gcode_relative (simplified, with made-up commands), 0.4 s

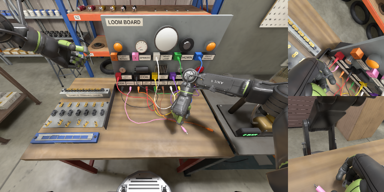R 372 -202 69, -22 -26 -94, -70 71 -3, 11, tips 18 29 107, 18 66 108, 6 43 75, -10 40 66, -22 40 60. L 490 203 355, 25 -90 -34, -56 -43 71, 11, tips 17 -28 106, 17 -65 108, 6 -43 74, -10 -40 67, -21 -39 59. Base. Head 0 47. Camera 103 1 547, 68 0 -73, 0 -100 0

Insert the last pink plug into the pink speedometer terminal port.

T1 G91 G1 X-3.1 Y0.8 Z-33.4 A-0.9 B2.8 C-7.2 S10.4
